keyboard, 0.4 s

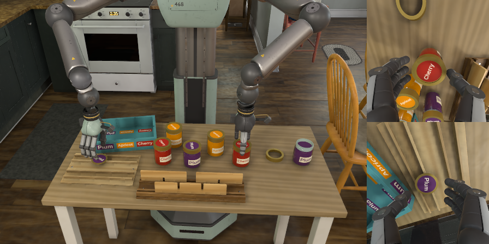R -357 830 1074, -1 100 -5, -33 -5 -94, 71, tips 0 -45 145, 23 43 147, 0 43 147, -23 43 147. L 219 803 1065, 1 100 5, -14 5 -99, 80, tips 0 49 145, 23 -46 147, 0 -49 147, -23 -45 147. Base. Camera 1703, -1 55 84, 100 2 0

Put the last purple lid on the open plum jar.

R> f8 L> r9 thumb 0 -4 0 index 0 1 0 middle 0 2 0
